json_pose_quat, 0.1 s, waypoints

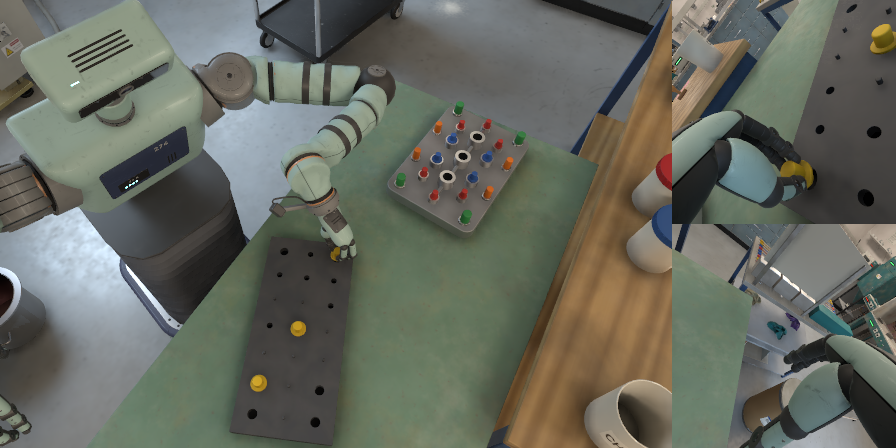R 508 -324 334, 0 0 -100, 98 -21 0, 81, tips 13 -10 103, 18 89 104, 3 90 105. L 524 182 48, -1 0 -100, -100 -6 1, 11, tips 13 -27 104, 20 -50 106, 5 -51 105. Base. Camera 845 -125 908, -37 35 -86, 68 74 1
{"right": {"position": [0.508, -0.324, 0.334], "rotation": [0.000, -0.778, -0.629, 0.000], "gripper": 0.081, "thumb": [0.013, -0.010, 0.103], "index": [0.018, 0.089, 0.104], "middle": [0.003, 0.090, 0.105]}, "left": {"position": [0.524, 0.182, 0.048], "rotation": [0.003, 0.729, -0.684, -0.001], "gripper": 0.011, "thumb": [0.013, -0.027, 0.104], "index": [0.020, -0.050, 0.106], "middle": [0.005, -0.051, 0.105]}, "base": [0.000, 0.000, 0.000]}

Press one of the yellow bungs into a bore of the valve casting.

{"right": {"rotation": [0.002, -0.777, -0.629, 0.001]}, "left": {"position": [0.526, 0.194, 0.084], "rotation": [0.004, 0.732, -0.681, -0.004], "gripper": 0.000, "thumb": [0.013, -0.035, 0.101], "index": [0.019, -0.046, 0.105], "middle": [0.005, -0.048, 0.103]}, "base": [0.000, 0.000, -0.001]}
